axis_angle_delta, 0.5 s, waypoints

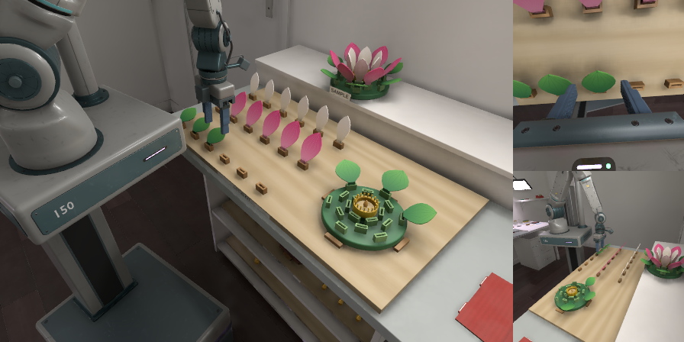R 129 357 82, -1 -5 -100, 98 -22 1, 65. Base. Camera 689 -186 549, -48 61 -63, 79 61 -2

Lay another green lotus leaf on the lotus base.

position: -0.1 -0.1 -2.9; rotation: 1.00 0.07 0.00 0.5
base: 0.0 0.0 0.0
